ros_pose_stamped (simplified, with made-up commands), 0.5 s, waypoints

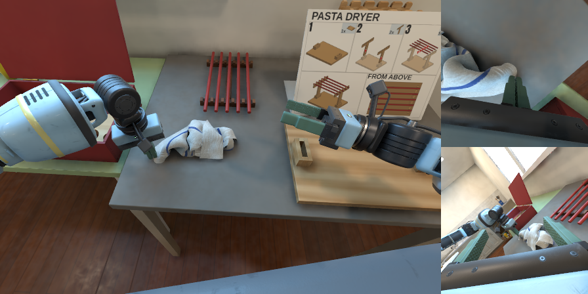R 498 -200 195, 53 85 3, 76 -46 -46, 110. L 563 135 13, 1 -7 -100, -19 98 -7, 2. Base. Head -8 53. Camera 194 -10 502, 60 -8 -80, -14 -99 0
right_pose: {position: {x: 0.4978, y: -0.2004, z: 0.1945}, orientation: {x: -0.673, y: -0.184, z: -0.526, w: 0.487}}
right_gripper: {position: 0.1100}
left_pose: {position: {x: 0.5631, y: 0.1352, z: 0.0134}, orientation: {x: -0.098, y: 0.995, z: -0.037, w: 0.003}}
left_gripper: {position: 0.0016}
base: {forward: 0.0000, left: 0.0000, turn_left: 0.000}
head: {pan: -0.138, tilt: 0.924}

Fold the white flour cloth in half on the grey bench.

right_pose: {position: {x: 0.4973, y: -0.1890, z: 0.1899}, orientation: {x: -0.664, y: -0.241, z: -0.523, w: 0.477}}
right_gripper: {position: 0.0665}
left_pose: {position: {x: 0.5625, y: 0.1344, z: 0.0539}, orientation: {x: -0.080, y: 0.996, z: -0.024, w: 0.019}}
left_gripper: {position: 0.0003}
head: {pan: -0.139, tilt: 0.923}
